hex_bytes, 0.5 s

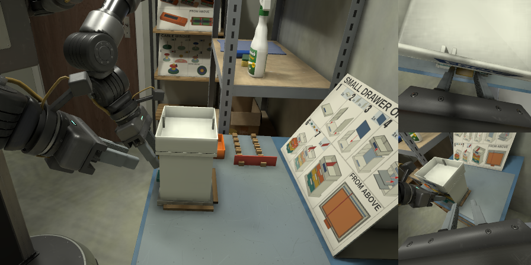R -114 267 416, 64 59 50, 62 0 -78, 29. L -87 387 606, 51 86 -1, -1 0 -100, 46. Base. Camera 1332, 2 46 89, 100 -4 0

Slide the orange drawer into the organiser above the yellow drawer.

800800800800800800BBF8017F87768008008007DF800800800
